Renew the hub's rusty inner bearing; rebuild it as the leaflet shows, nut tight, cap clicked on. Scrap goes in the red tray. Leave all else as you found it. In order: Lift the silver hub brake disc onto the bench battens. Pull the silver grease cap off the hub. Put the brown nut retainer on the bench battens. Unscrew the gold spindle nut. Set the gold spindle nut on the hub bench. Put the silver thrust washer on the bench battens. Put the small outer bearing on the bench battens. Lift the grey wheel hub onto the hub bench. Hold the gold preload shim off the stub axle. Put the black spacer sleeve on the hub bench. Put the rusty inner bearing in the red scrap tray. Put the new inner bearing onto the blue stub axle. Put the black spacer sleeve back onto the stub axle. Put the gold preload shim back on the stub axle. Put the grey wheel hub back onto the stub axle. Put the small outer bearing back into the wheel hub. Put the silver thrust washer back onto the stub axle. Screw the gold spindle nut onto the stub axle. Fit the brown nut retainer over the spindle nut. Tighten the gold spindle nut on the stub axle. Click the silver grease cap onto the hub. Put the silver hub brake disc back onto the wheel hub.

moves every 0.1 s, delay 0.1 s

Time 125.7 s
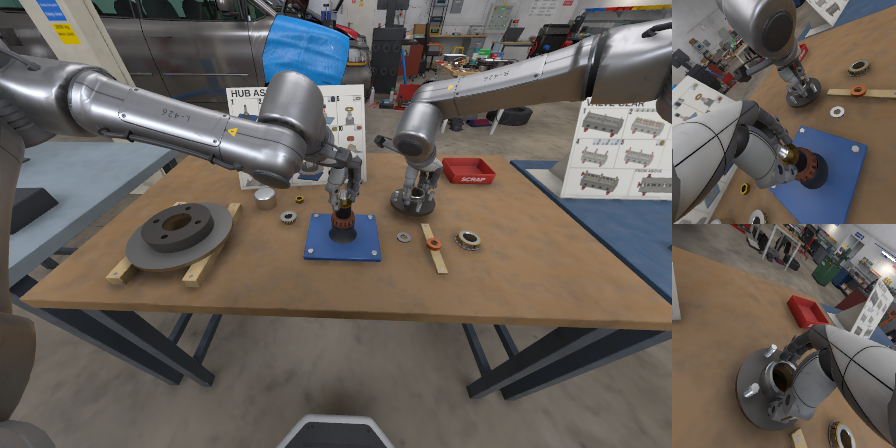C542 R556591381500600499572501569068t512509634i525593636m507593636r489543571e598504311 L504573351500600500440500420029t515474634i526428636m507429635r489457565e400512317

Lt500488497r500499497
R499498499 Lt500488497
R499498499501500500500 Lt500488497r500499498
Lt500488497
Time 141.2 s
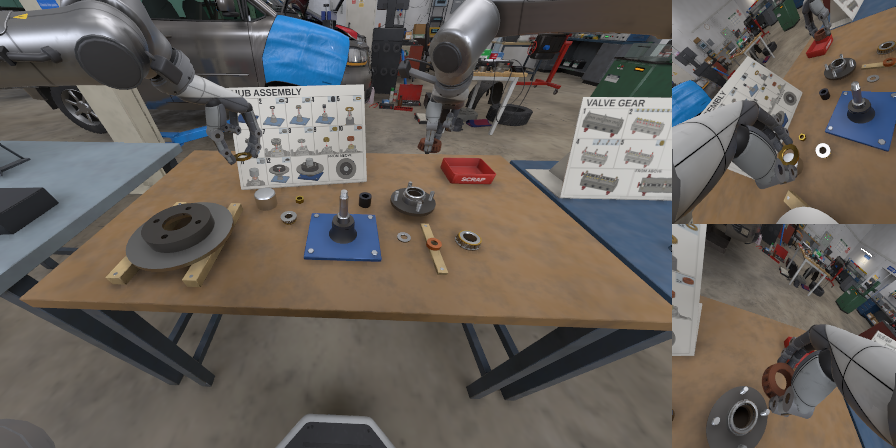C542 R563557392499600499551501586050t513515634i526581635m507582636r489547560e606497302 L451550360500600500440500420029t514474634i526429636m507429636r489453560e367509283

R553498537501506500500t500530494 Lt499488497
R554499537502507500500t500530494 Lt499488497
R553500536502507499500t500530494 Lt499488497
R552501536501507499500t500530494 Lt499488497
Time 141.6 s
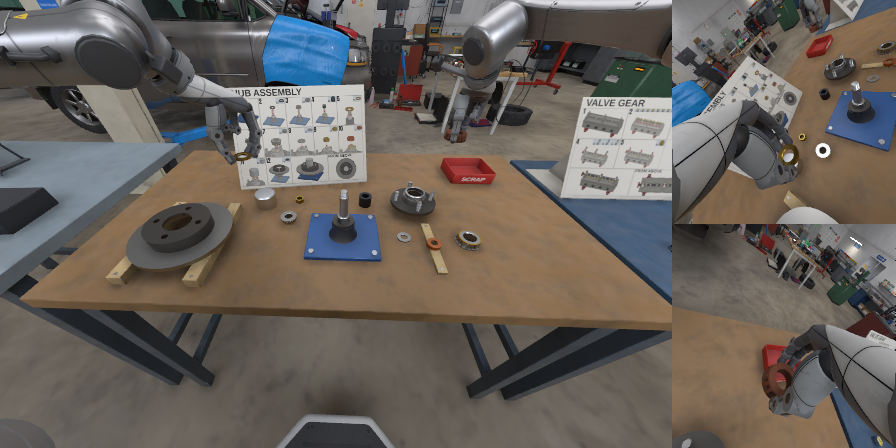C542 R583557406499600499558502581050t513515634i526581635m507582636r489547560e606504307 L451550360500600500440500420029t514475634i526429636m506430636r489453560e367509283

R551509535501507499500t500530494 Lt499488497
R548520534502506499500t500530494 Lt499488498
R539534528502505499500t500530494 Lt499488498
R529547520502504499500t500530494 Lt499488498
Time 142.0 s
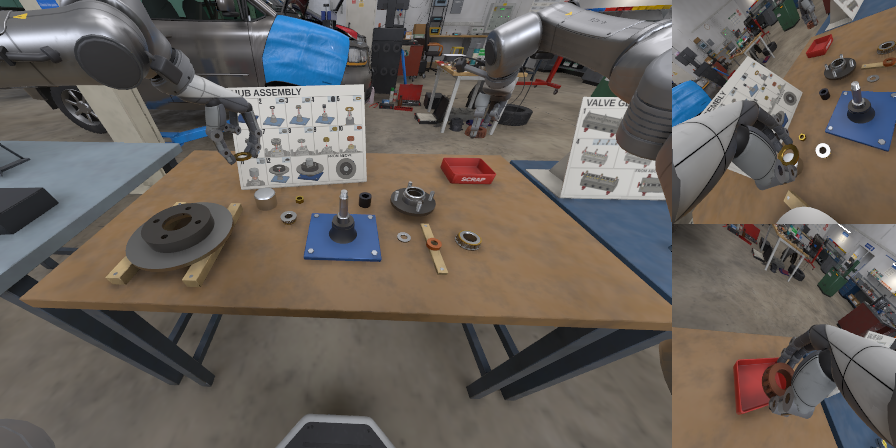C542 R605559421500600498566502575050t513515634i526581635m507582636r489547560e598517317 L451550360500600500440500420029t514475634i526429636m506430635r489453560e367509283

R516549512t500530494 Lt499487497
R507542505t500530494i498486498 Lt499487497
R501526500t500530494 Lt499487497
R498510498t500530493 Lt499488497
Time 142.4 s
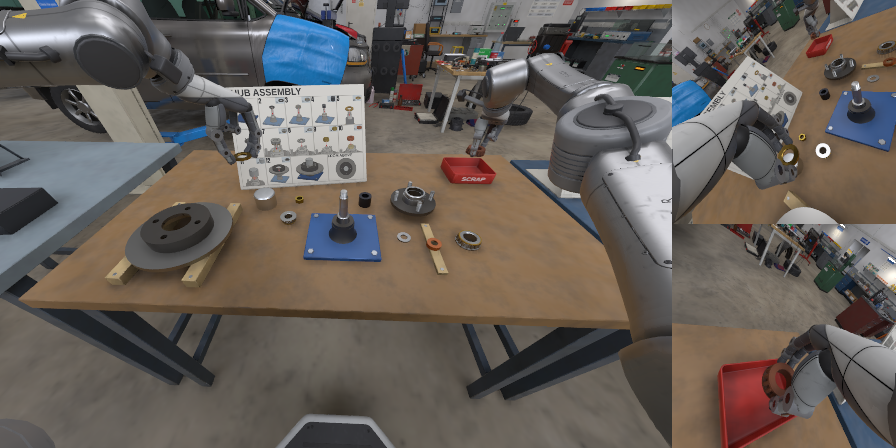C542 R617580429500600499569501572050t513515634i526581635m507582636r489547560e593532323 L451550359500600500440500420029t514475634i526429636m506430635r489453560e367509283

Rt499530493 Lt499488497
Rt499530493 Lt499488497
Rt499530493 Lt499488498
Rt499530494 Lt499488498
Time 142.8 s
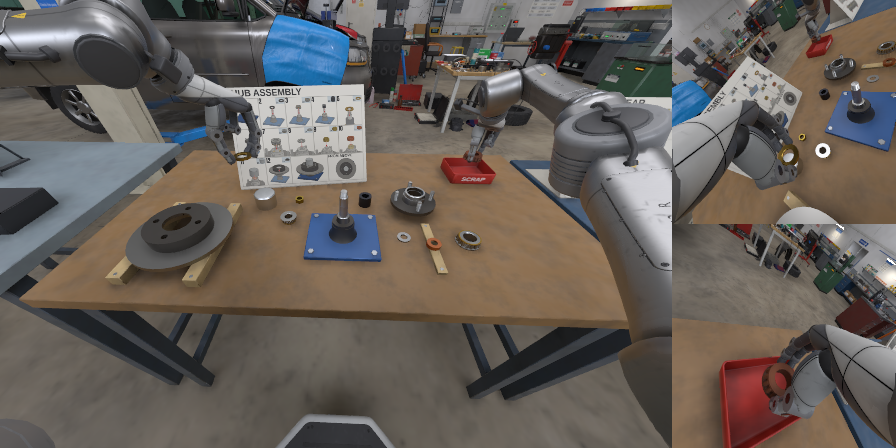C542 R617583429500600500569500572050t513516634i526581636m507582636r489547560e594533323 L451550359500600500440500420029t514475634i526429636m506430635r489453560e367509283

R499500497t499529494m499484495 Lt499488498
R498506496t499530494 Lt499487497
R497514496t499530493 Lt499487497
R498525497t499530493 Lt499488497
